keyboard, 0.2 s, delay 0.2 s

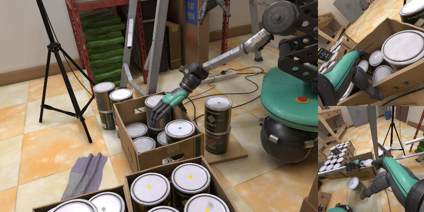R 227 248 1137, 4 65 -76, -100 8 2, 96, tips 15 -12 123, 21 106 124, 4 106 125, -13 107 122, -28 104 102. L -2 569 850, -11 99 -4, 92 12 36, 96, tips 17 26 115, 21 -119 116, 4 -119 117, -12 -120 113, -28 -116 93. Camera 791, -4 52 86, 100 8 0

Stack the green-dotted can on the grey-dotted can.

L> a6 s2 thumb -1 0 0
